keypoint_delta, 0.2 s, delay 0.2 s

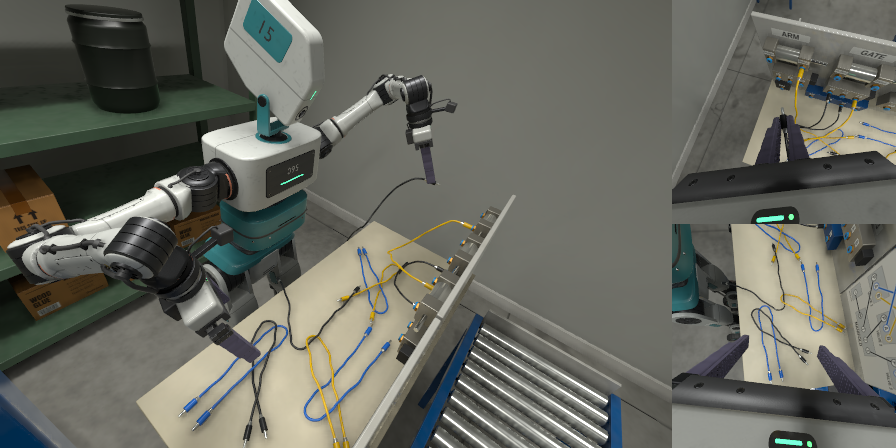R -118 514 348, 32 91 24, 60 0 -80, 128. L 346 399 835, 44 89 -10, -21 -1 -98, 12. Base. Camera 764, 8 59 80, 99 -14 0

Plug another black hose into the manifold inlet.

R500500500 L513406520519494527508494504 B500500500
